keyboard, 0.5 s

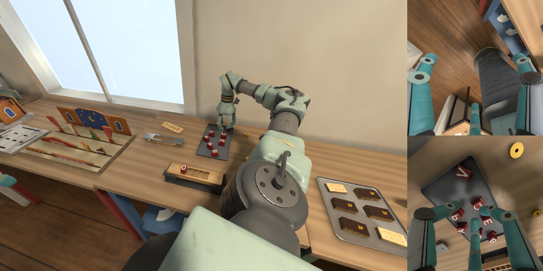R 111 475 654, -1 100 -1, 26 -1 -97, 33, tips 0 -39 146, 14 9 146, -15 9 147. L -393 236 84, 0 100 0, 46 0 89, 142, tips 0 82 147, 71 -41 147, -71 -41 147. Base. Head -62 39. Camera 554, 0 64 77, 100 0 0

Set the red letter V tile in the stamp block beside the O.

R> d23 f8 w33 q2
